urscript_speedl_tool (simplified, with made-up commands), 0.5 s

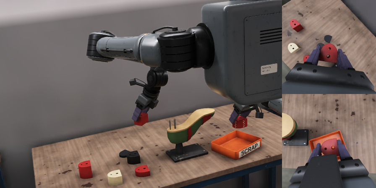R 375 621 1504, -27 82 50, 88 1 48, 53. L -61 551 1468, -44 85 30, 56 -1 83, 55. Base. Camera 1524, -3 30 95, 100 10 0

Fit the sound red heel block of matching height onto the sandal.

right: speedl(in_tool([0.000, 0.000, 0.000, 0.00, 0.00, 0.00]), a=5)
right: rq_move(136)
left: speedl(in_tool([-0.057, 0.054, -0.084, 0.37, 0.00, -0.59]), a=5)
left: rq_move(133)
set_base([0.000, 0.000, 0.000])
